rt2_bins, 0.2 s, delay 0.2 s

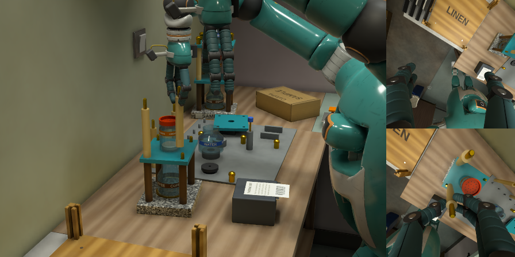R 507 -180 317, 1 0 -100, 23 -97 0, 10, tips 0 -15 145, 12 12 146, -12 12 146. L 492 186 468, 0 0 -100, 0 -100 0, 126, tips 0 75 145, 12 -74 147, -12 -74 147. Base. Camera 671 1088 703, -14 -93 -34, -99 16 -1

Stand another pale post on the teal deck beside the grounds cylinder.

0 128 130 123 128 128 128 255 128 128 128 128 128 128 128 128 128 128 128 128 128 128 128 0 128 128 128 128 128 128 128 128 128 128 128 128
